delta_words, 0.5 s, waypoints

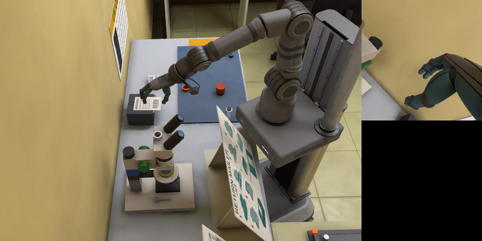R -112 895 844, -26 97 0, -96 -26 -12, 51, tips 13 8 105, 18 71 105, 3 71 105. Base. Camera 1225, -2 76 64, 100 3 0

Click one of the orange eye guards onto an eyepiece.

R left 1 down 135 away 163 tipnear 6 cw 20 tipright 10 open 1t500499500i500500500m500500500 B500500500
